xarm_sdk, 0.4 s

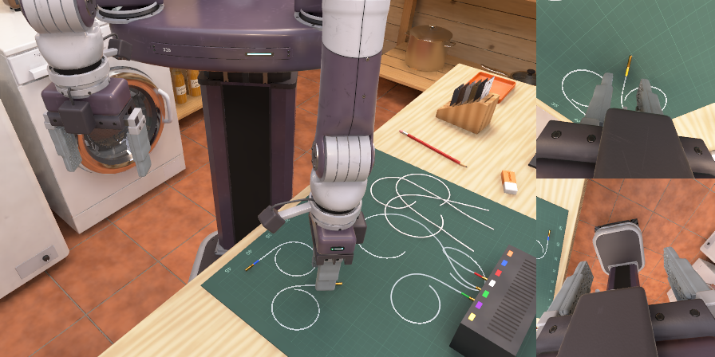R 409 -114 196, 0 0 -100, 0 -100 0, 94. L 442 203 34, 1 -3 -100, 99 16 1, 34. Camera 874 172 582, -76 -9 -65, -11 99 -1
right.set_servo_cartesian([409.5, -113.6, 196.4, 179.9, 0.1, 0.0])
right.set_gripper_position(850)
left.set_servo_cartesian([442.0, 203.3, 34.1, 179.7, 1.8, 99.2])
left.set_gripper_position(304)

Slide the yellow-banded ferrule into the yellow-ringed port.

right.set_servo_cartesian([409.9, -113.3, 196.2, 180.0, 0.1, 0.0])
left.set_servo_cartesian([442.6, 202.5, 15.5, 179.7, 1.8, 99.2])
left.set_gripper_position(186)
